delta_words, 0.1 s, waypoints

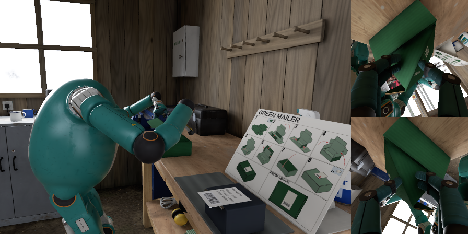R 0 251 1080, -18 63 76, -65 50 -57, 28, tips 0 -23 145, 12 19 145, -12 24 146. L -69 252 1325, 25 62 -74, 86 -50 -13, 34, tips 0 27 146, 12 -24 146, -12 -24 147. Base. Camera 375, 0 16 99, 100 -1 0

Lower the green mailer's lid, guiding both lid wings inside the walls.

R right 1 tipaway 0 close 1t500501500i500502501m500498500 L near 1 tipleft 1 close 1t500499500i500500500m500500500 B500500500
